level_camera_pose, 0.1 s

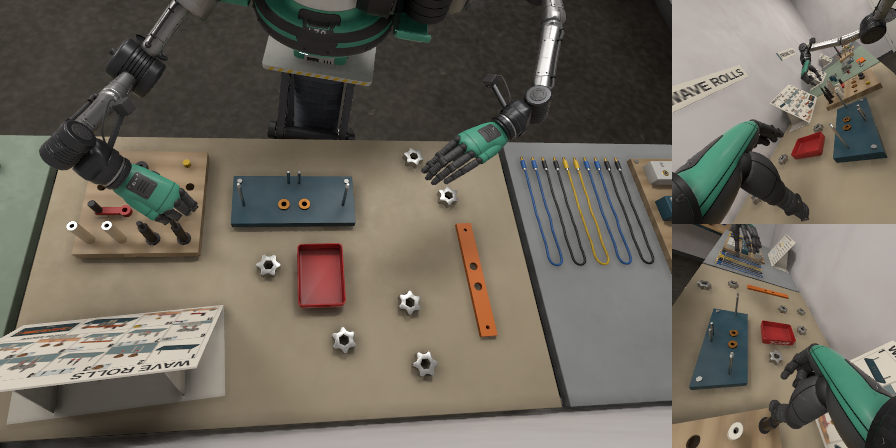R -244 728 355, 12 97 19, 89 -2 -46, 21, tips 15 21 124, 15 70 125, 6 44 73, -10 40 66, -21 39 59. L 298 709 453, -42 87 -27, 73 50 46, 96, tips 15 12 123, 21 -106 124, 4 -106 125, -13 -107 122, -28 -104 102. Base. Camera 924, 9 91 40, 100 -9 0
R439682339512597519589498454021t500500500i500500500m500500500r500500500l500500500 L575677363458587473573550546096t500500500i500500500m500500500r500500500l500500500 B500500500

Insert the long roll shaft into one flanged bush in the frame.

R432685336512597522590500455020i500501501m500500501r501500500l500501500
